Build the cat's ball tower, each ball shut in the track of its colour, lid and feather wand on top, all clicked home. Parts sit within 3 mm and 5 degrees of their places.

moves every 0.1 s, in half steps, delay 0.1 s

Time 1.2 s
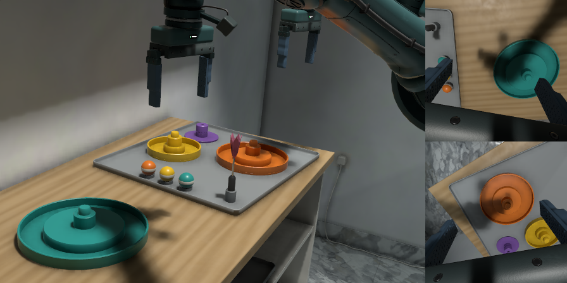C519 R558558565500600500433500426110e630514585 L493561475499600500434500425110e530500410

hold
B501501504
B503504514
B505509527
B507514541
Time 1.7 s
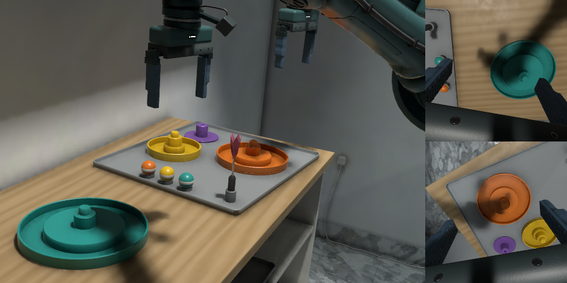C519 R553558561500600499436499423110e623514584 L491561469499600500437499423110e531500405

B509517553
B511520563
B512523570
B513525575
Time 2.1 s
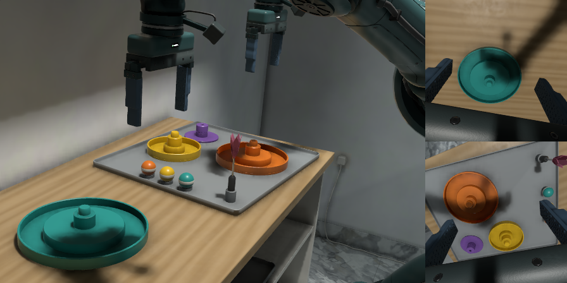C519 R530558541500600499450500413110e595514576 L485561439499600500451500413110e536500383

B513525577
B513525575
B512524573
B511521566
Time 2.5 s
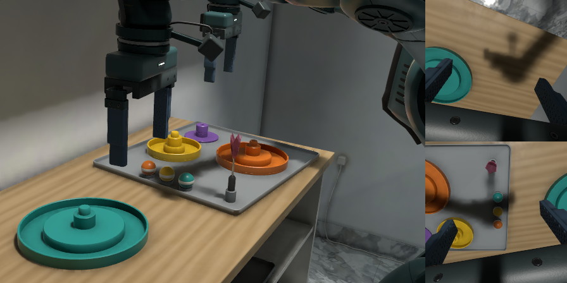C519 R506558510500600500471500404110e562514558 L485561400499600500471500404110e547500357

B510518558
B508515547
B506511534
B504507521
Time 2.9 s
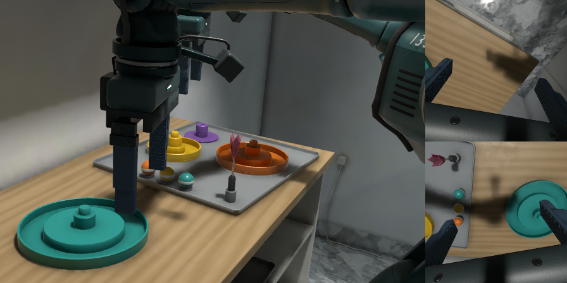C519 R495558487500600500485500401110e544514543 L490561376499600500486500401110e557500342

hold
hold
hold
hold
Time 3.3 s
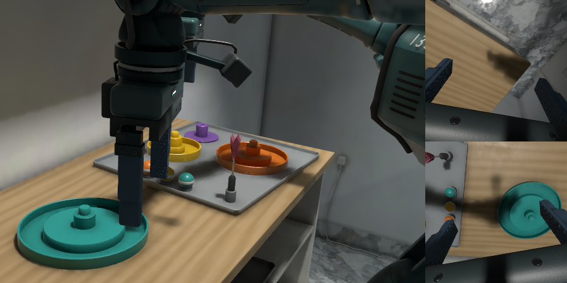C519 R494558485500600500486500401110e542514541 L491561374499600500487500401110e558500341

hold
hold
hold
R501506506500510500460
R501514513500524500460
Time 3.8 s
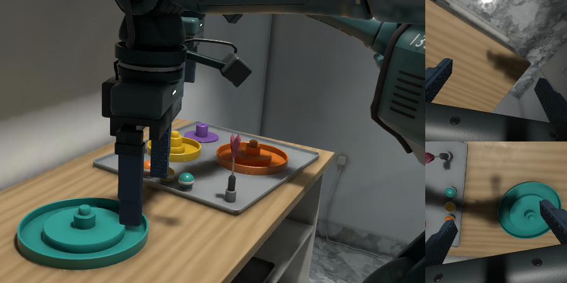C519 R494558485500600500486500401110e542514542 L491561373499600500487500401110e558500341

R501526522500540500460
R502534531500554500460
R502540536500564500464
R501542538500568500500
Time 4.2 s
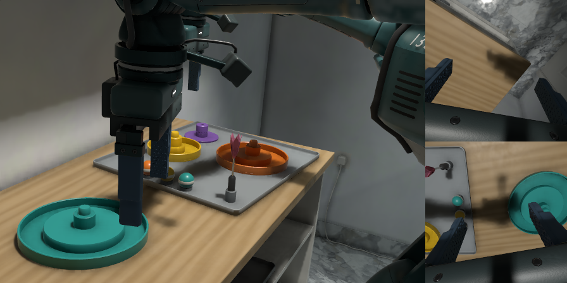C519 R495564490500600500455500411074e544517547 L491561373499600500487500401110e558500341

R504542539500570500500
R504542539500570500500
R503540537500570500500
R501542538500568500500e515508526
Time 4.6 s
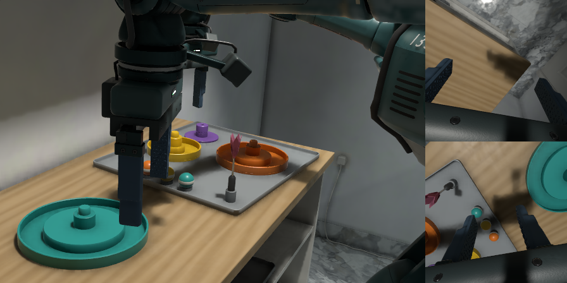C519 R495573498500600500417500444052e547521553 L491561373499600500487500401110e558500341

R502542540500568500500
R504542539500570500500
R503542537500570500500
R503542537500570500500
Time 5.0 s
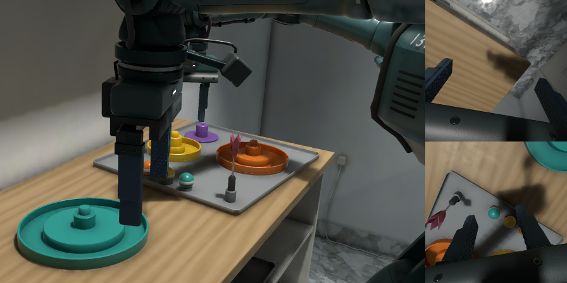C519 R496582506500600500400500491052e550523559 L491561373499600500487500401110e558500341

R503542537500568500500
R503542537500568500500
R501542538500570500500
R502544536500570500500
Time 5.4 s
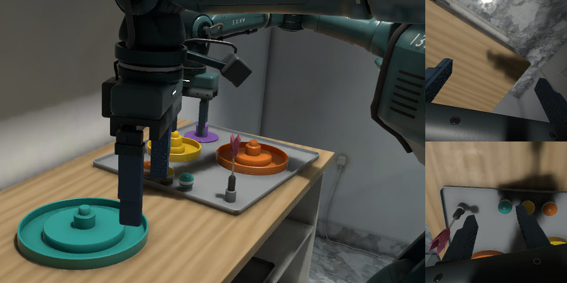C519 R496591514500600500408500540052e553527563 L491561373499600500487500401110e558500341

R503546535500570500500
R502546531500568500500e512510514
R501546527500566500500
R501544522501562502500
